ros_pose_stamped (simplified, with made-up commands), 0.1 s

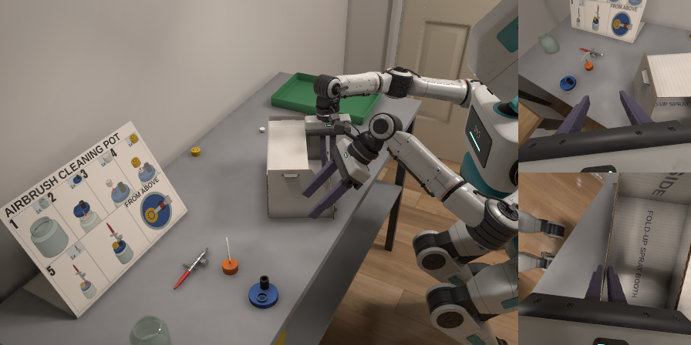R 564 11 38, -5 13 -99, 100 5 -4, 12. L 620 299 140, 63 12 -77, 18 -98 -1, 72. Base. Camera 645 1230 919, 9 -80 -59, -100 -8 -4
right_pose: {position: {x: 0.5635, y: 0.0110, z: 0.0378}, orientation: {x: -0.690, y: -0.720, z: -0.032, w: 0.063}}
right_gripper: {position: 0.0122}
left_pose: {position: {x: 0.6199, y: 0.2988, z: 0.1398}, orientation: {x: -0.936, y: -0.081, z: -0.340, w: 0.035}}
left_gripper: {position: 0.0720}
base: {forward: 0.0000, left: 0.0000, turn_left: 0.000}

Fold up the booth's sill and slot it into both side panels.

right_pose: {position: {x: 0.5623, y: 0.0088, z: 0.0368}, orientation: {x: -0.692, y: -0.718, z: -0.046, w: 0.052}}
right_gripper: {position: 0.0278}
left_pose: {position: {x: 0.6793, y: 0.3280, z: 0.1321}, orientation: {x: -0.915, y: -0.135, z: -0.374, w: 0.065}}
base: {forward: 0.0003, left: 0.0000, turn_left: 0.000}
